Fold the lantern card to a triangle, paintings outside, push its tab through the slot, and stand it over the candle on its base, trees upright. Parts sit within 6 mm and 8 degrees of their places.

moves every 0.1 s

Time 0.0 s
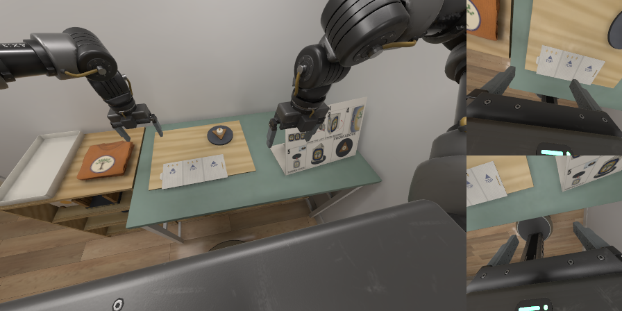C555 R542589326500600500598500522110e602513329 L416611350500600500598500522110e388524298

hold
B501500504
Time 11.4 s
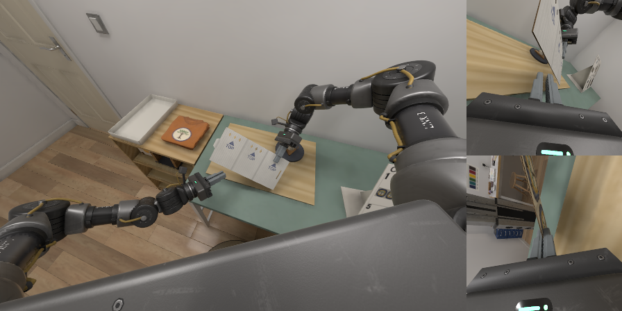C555 R544636339453559434479564573001e602553337 L492638326583512555555461426008e379605271

R497493499507496518500 L501463491514496486500e503517483
R497495500508497518500 L501462491514496486500e506517485
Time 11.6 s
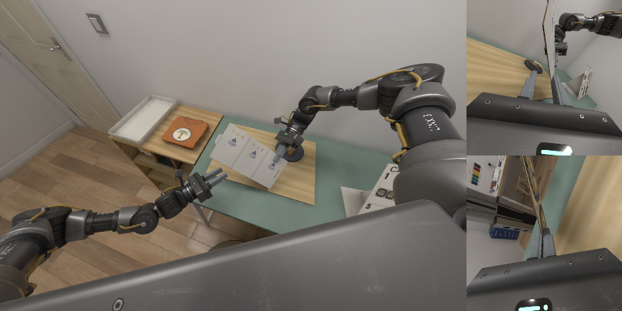C555 R543634339446555436466555576001e605553335 L492628323581496558553463424030e379608268

R497497500508497517500 L501464490514496486500e508517487
R498497499508497517500 L501463490514496486500e510517489
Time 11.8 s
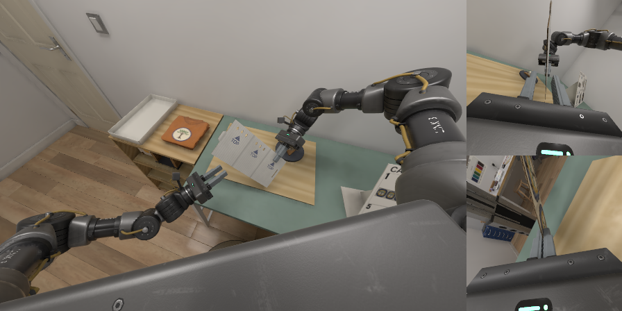C555 R542633339441552438458546578001e609554333 L492621321578482559552466422030e380612265

R499499500508497516500 L501465490513495487500e511516491
R499501501508498514500 L500468490512495488500
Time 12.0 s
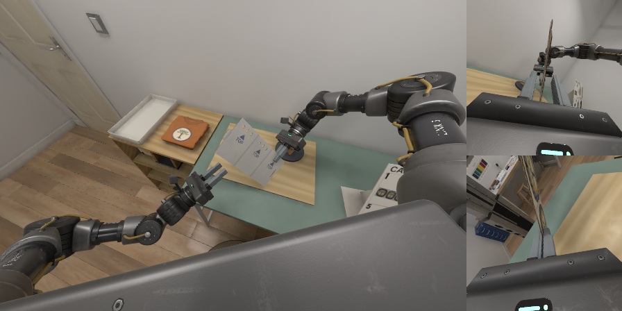C555 R542633339438549439453539579001e611556332 L492615320575473560552468421030e382615263

R499501502506498511500 L500474492510497490500
R499502502505499508500 L499482495507498493500
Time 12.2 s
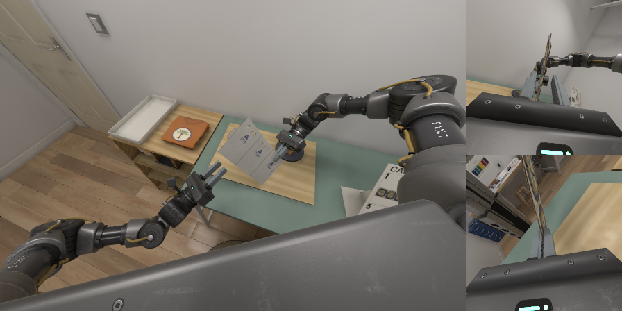C555 R542633339435547440449531580001e613557331 L492609318571463560552470420030e384617262

L499490497504498496500
R500501500501500502500 L500496499
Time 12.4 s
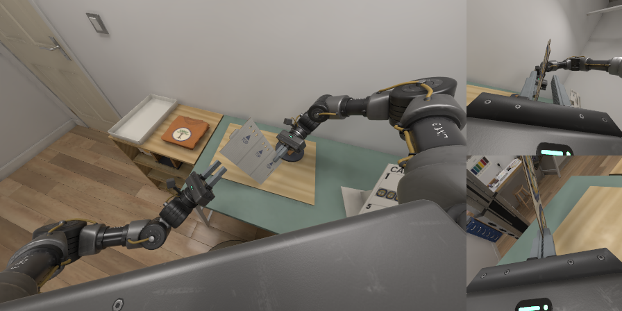C555 R542634340433546441448527581001e613558330 L492607317569459559552471420030e385618261

hold
hold
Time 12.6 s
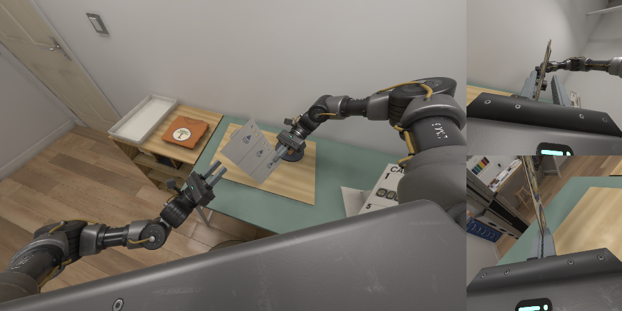C555 R542634340433545441447526581001e613558330 L492607317569459559552471420030e386618261

L508496506500501500487
R499500500499500499500 L515491512
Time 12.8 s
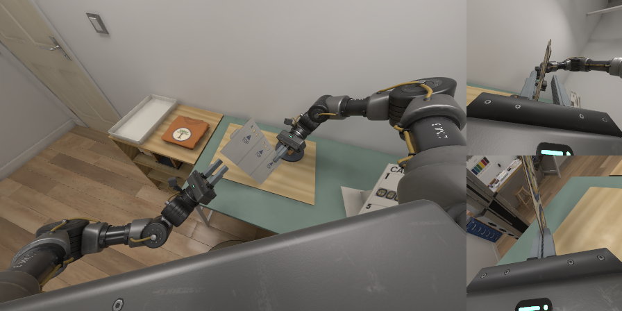C555 R542634340433545441447526581001e614558330 L493606318569459559552471419030e387619262

R500500501 L519489516
L519490515499500500500
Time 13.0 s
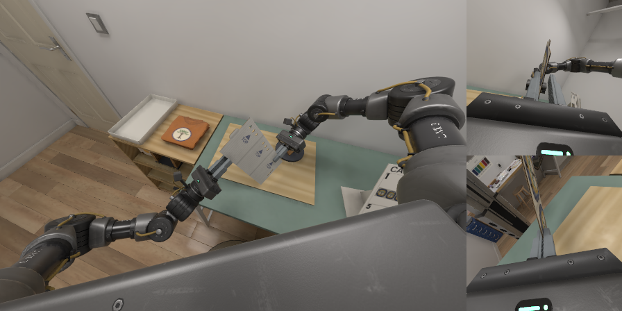C555 R542634340433545441447527580001e613558331 L498603322570459559551471419017e390619265

L514492512
L509494508e508497512
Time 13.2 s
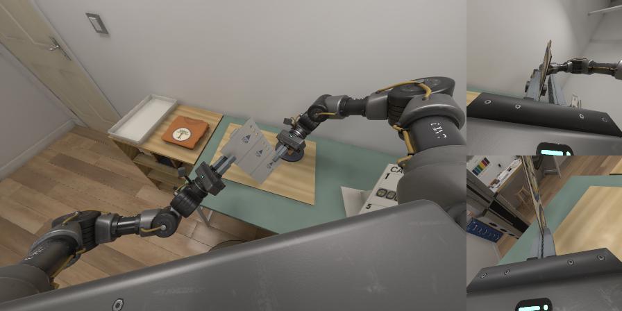C555 R542634340433545441447527580001e613558330 L500602324569459559551471419017e392619268

L505497503e504496508
Le501498503
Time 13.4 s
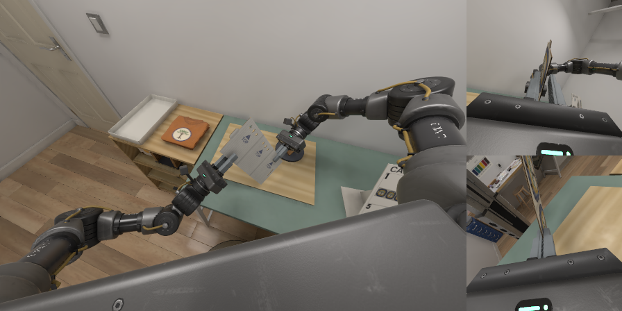C555 R542634340433545441447527580001e613558331 L502602325570459559551471419017e394618270

L500500500
L500500500500500500483
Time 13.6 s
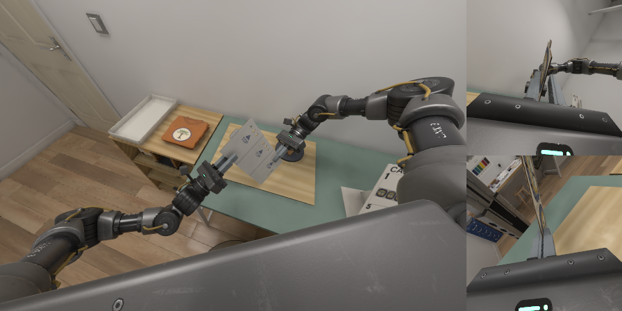C555 R542634340433545441447527580001e613558331 L502602325570459559551471419017e394618270

hold
hold
